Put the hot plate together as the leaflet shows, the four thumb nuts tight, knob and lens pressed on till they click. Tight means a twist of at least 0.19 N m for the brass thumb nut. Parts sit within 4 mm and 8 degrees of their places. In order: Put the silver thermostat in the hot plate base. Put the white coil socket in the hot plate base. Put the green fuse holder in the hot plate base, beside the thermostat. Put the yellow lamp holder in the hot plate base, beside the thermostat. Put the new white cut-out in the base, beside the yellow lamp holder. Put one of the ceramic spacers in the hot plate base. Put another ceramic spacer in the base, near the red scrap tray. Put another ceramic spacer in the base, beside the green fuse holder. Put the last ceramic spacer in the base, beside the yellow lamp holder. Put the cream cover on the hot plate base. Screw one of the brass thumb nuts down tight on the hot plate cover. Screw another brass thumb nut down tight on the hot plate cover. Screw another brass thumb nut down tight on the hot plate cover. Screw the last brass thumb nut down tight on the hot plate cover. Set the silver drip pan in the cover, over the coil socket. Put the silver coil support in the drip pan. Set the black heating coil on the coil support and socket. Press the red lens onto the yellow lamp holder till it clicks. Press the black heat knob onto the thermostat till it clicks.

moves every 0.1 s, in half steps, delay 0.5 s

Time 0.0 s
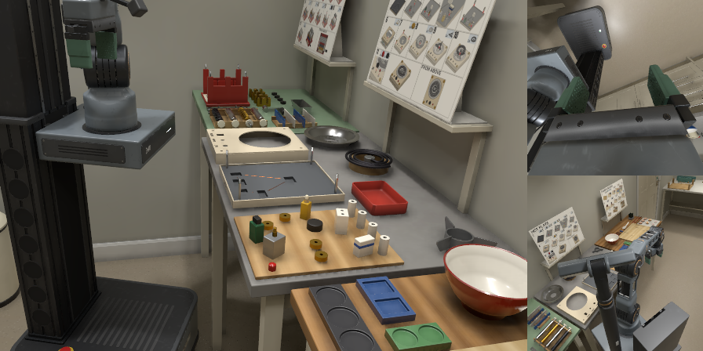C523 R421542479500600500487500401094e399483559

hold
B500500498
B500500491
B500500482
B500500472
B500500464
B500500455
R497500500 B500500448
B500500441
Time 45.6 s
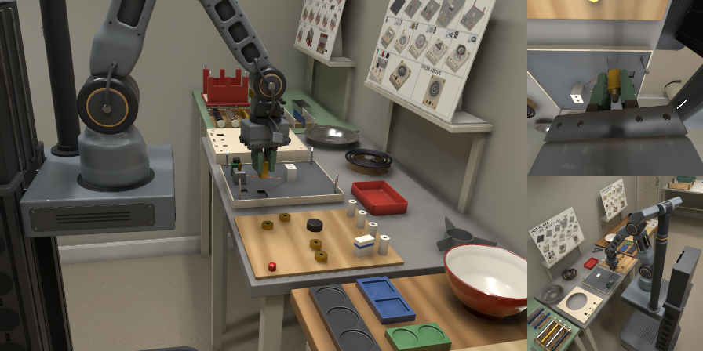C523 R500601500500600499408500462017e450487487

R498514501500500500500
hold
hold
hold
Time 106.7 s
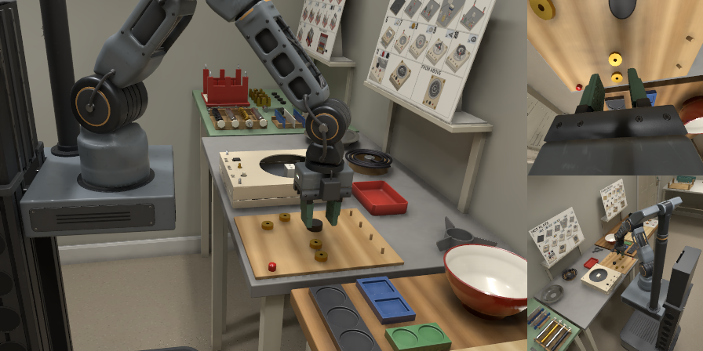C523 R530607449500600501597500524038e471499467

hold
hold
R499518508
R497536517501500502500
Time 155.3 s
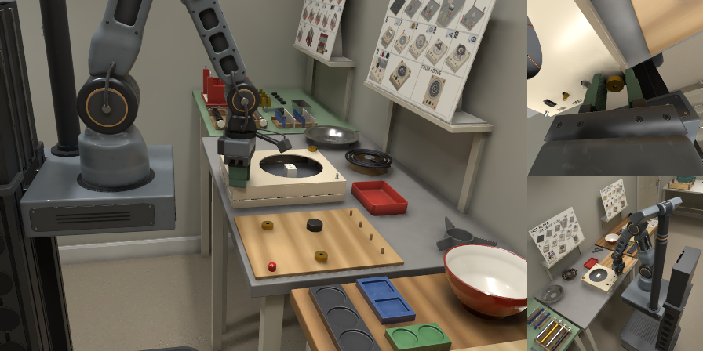C523 R489609495500600501497501400031e448486486

R500500500498382501500
R500500500499382498500
R500500500500390500469
R500500500500430500500
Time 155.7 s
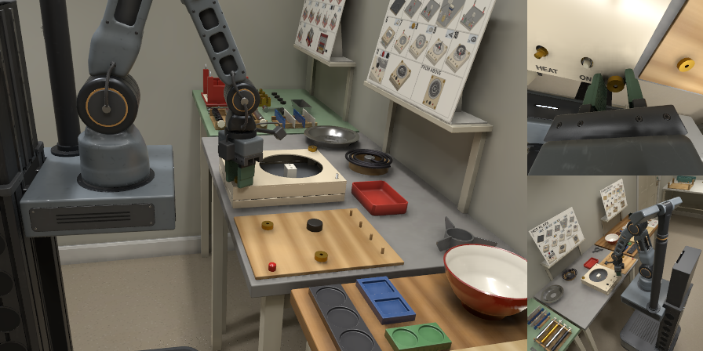C523 R489609495500600500574500433031e448486486

hold
R500500500500496500500
hold
hold
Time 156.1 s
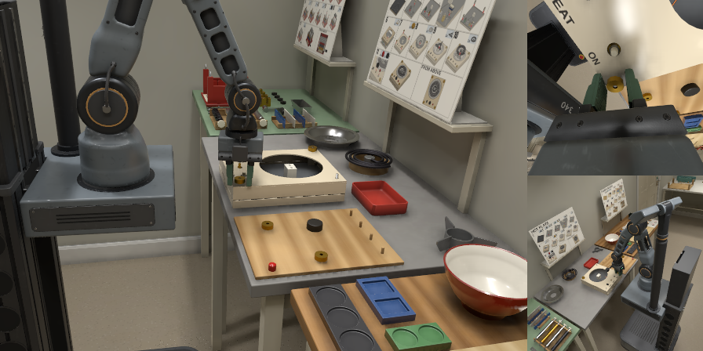C523 R489609495500600500599500512031e448486487

R500500500500508500500
R500500500500548500500
R500500500500592500500
R500500500500614500500
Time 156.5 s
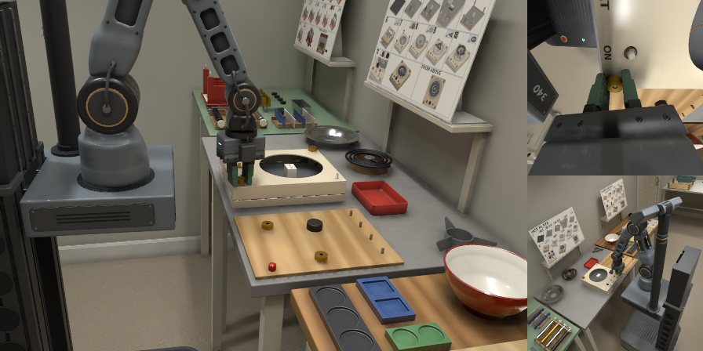C523 R489609495500600500591500542022e448486487

R500500500500616500500
R500498500500616500500
R500498500500618500500
R500498500500618500500
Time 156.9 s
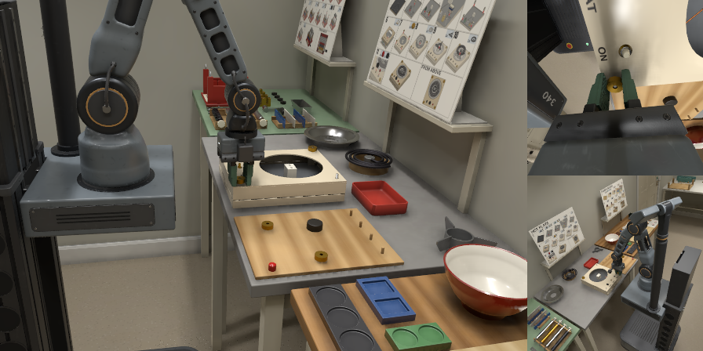C523 R490609495500600500598500520022e448486487

R500498500500618500500
R500498500500618500500
R500498500500618500500
R500498500500618500500
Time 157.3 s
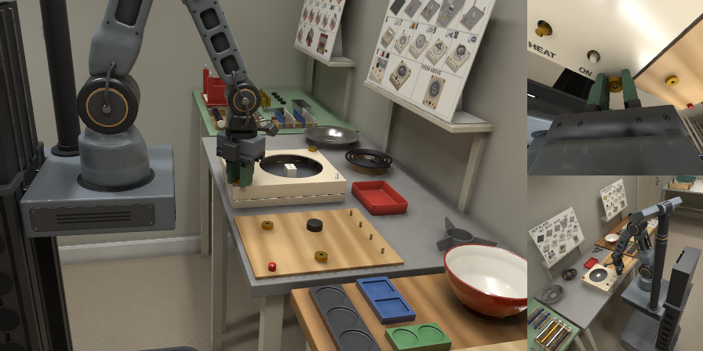C523 R490609495500600500580500440022e448486487

R500498500502618499500
R500498500502618499500
R500498500500618500500
R500498500500616500500
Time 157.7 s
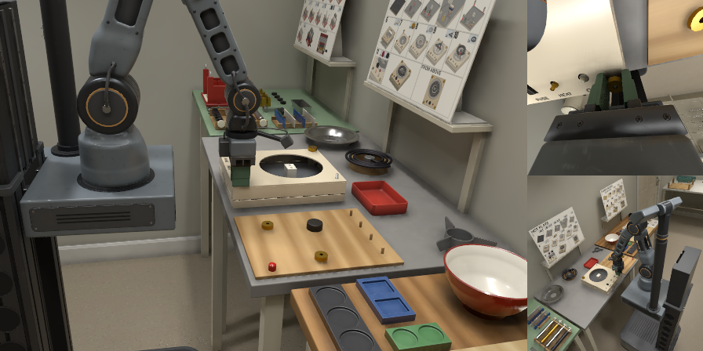C523 R490609495500600500506500400022e448486487

R500498500500616500500
R500498500500618500500
R500498500502618499500
R500498500502618499500
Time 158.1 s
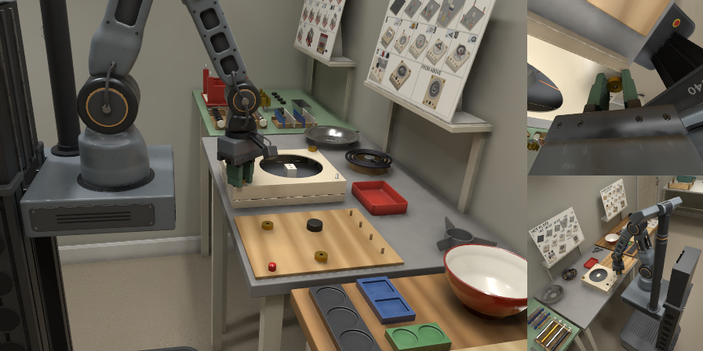C523 R490609495500600500428500430022e448486487

R500498500500618500500
R500498500500618500500
R500498500500610500514
R500498500500570500509
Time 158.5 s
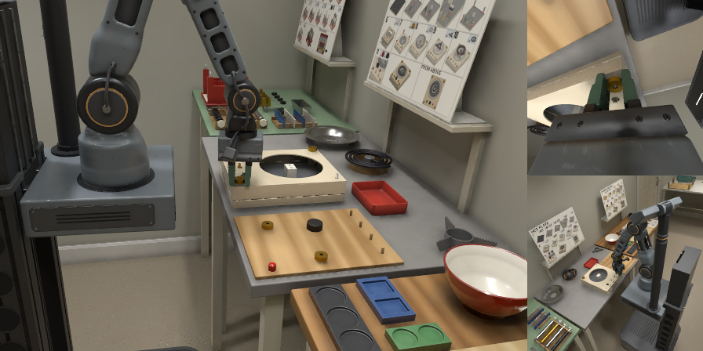C523 R490609495500600500400500508022e448486487

R500498500500526500500
R500498500500504500500
hold
hold
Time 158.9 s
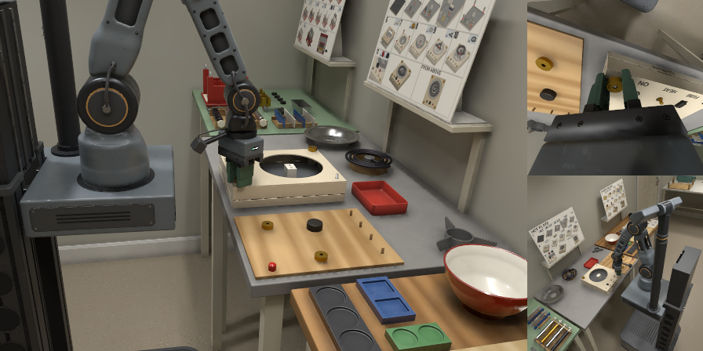C523 R489609495500600500440500580022e448486487

hold
hold
R500500500500452500500
R500500500500404500500
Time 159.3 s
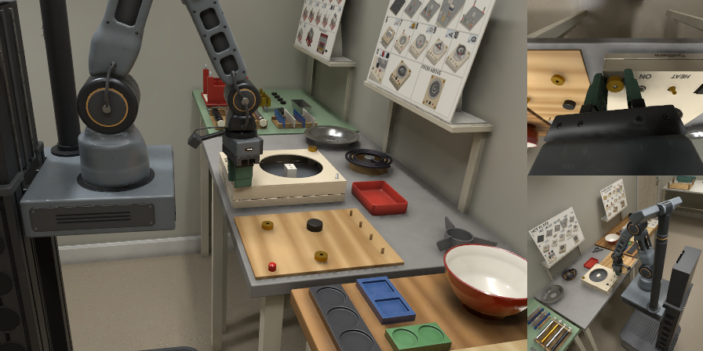C523 R490609495500600500459500591031e448486487

R500500500500384500500
R500500500500384500500
R500500500500384500500
R500500500500382500500
R500500500500382500500
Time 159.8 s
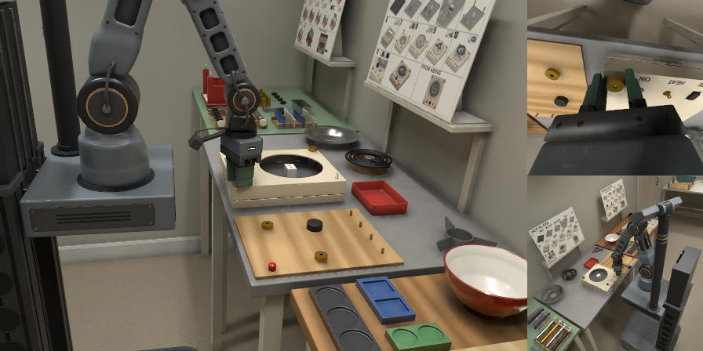C523 R490609495500600500439500579031e448486487

R500500500500382500500
R500500500500382500500
R500500500500382500500
R500500500500382500500
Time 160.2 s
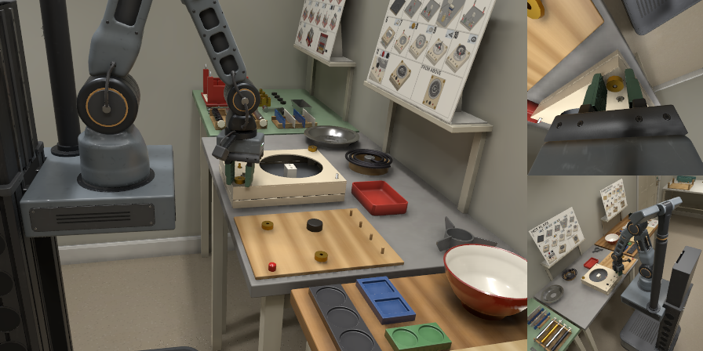C523 R489609495500600500400500507031e448486487

R500500500500382500500
R500500500500384500500
R500498500500384500500
R500498500499382498500
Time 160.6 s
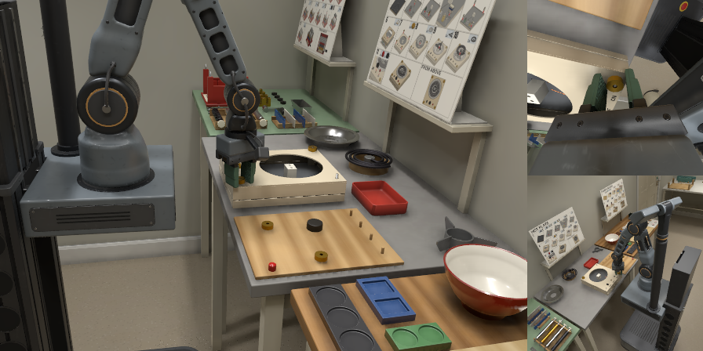C523 R489609495500600500430500429031e448486487

R500500500499382498500
R500500500500382500500
R500500500500382500500
R500500500500382500500
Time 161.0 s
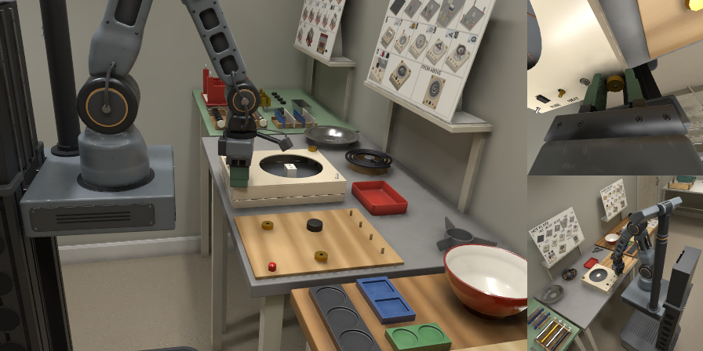C523 R489609495500600501507501400031e448486486

R500500500500382500500
R502500499500382500500
R500500500499390498469
R500500500499430498500
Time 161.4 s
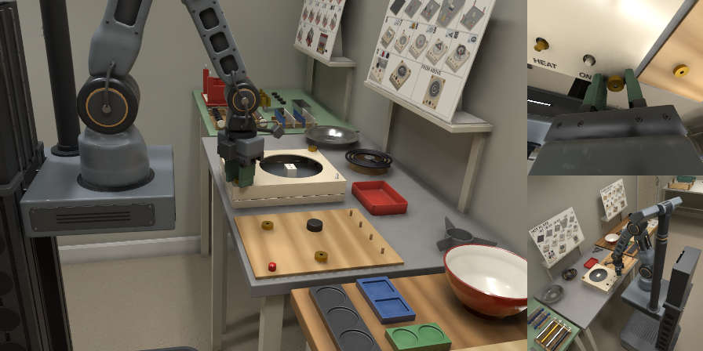C523 R489608495500600500581500441031e448486486

R500500500500474500500
hold
hold
hold
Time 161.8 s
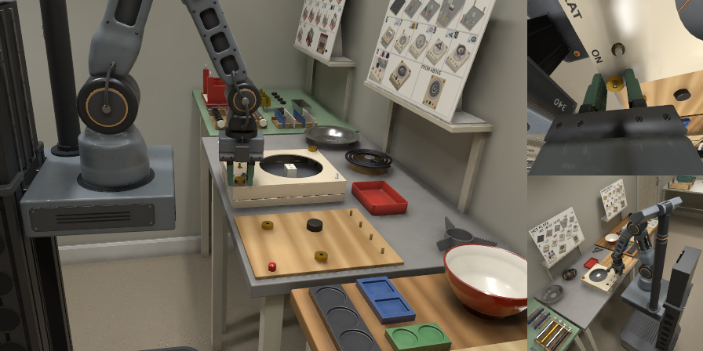C523 R490609495500600500598500522031e448486486

R500500500500508500500
R500500500500548500500
R500500500500590500500
R500500500500614500500
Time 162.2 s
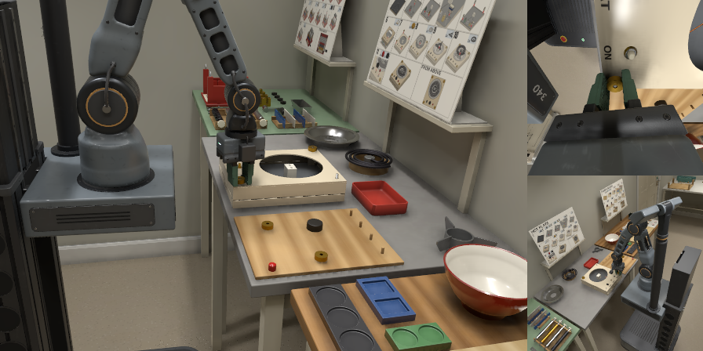C523 R489609495500600500591500542022e448486487

R500500500500618500500
R500500500500618500500
R500500500500618500500
R500500500501618502500
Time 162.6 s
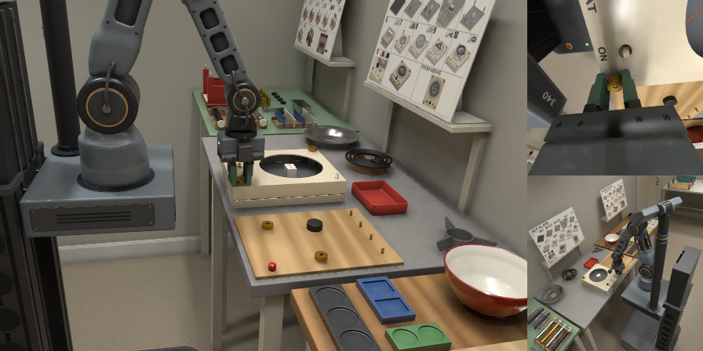C523 R490609495500600500598500520022e448486487

R500500500501616502500
R500500500500616500500
R500500500502618499500
R500500500502618499500
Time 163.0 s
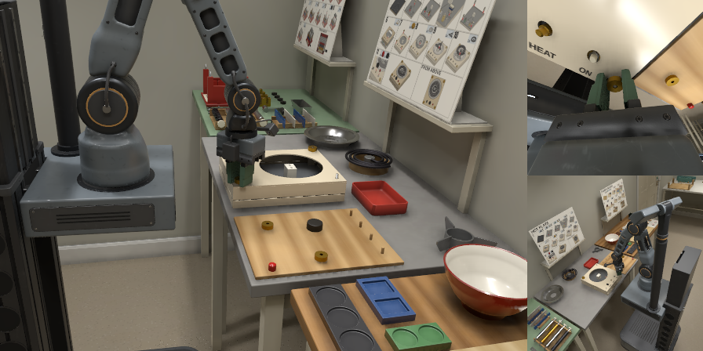C523 R490609495500600500579500439022e448486487

R500500500502618499500
R498500501500618500500
R498500501502618499500
R498500501502618499500
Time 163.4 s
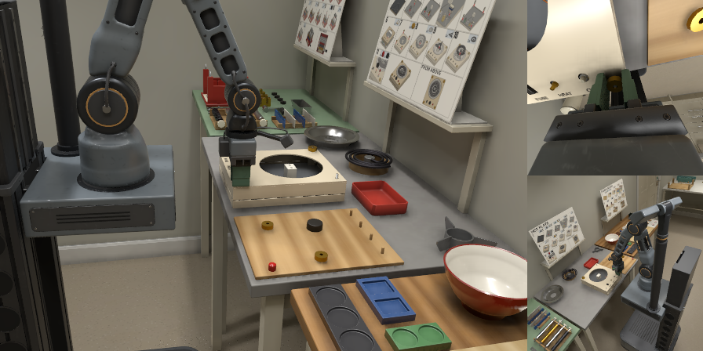C523 R490609495500600500507500400022e448486487

R498498501502618499500
R500498500502618499500
R500498500502618499500
R500498500502618499500
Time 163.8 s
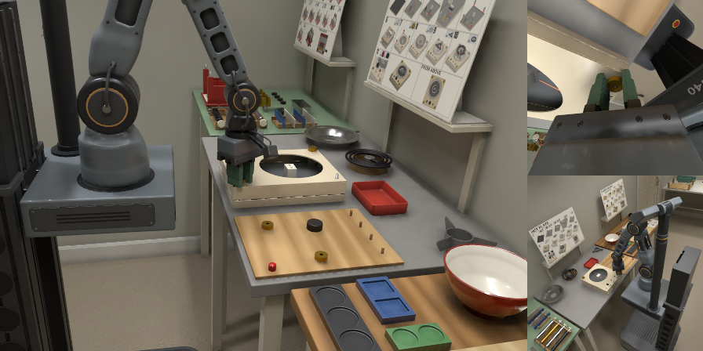C523 R490609495500600500429500430022e448486487

R500498500502618499500
R500498500500620500500
R500498500500612500500
R500500500500572500500
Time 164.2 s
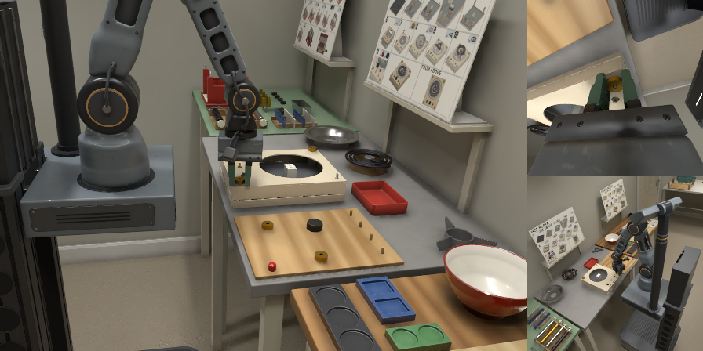C523 R490609495500600500400500508022e448486487

R500500500500528500500
hold
hold
R500500500500500500515
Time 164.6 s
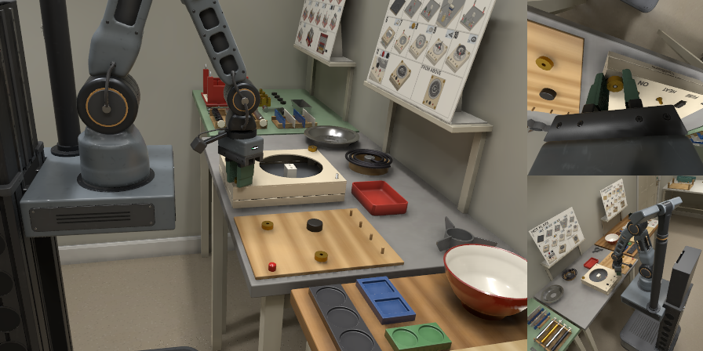C523 R489609495500600500440500580025e448486487

R500500500500500500508
hold
hold
hold
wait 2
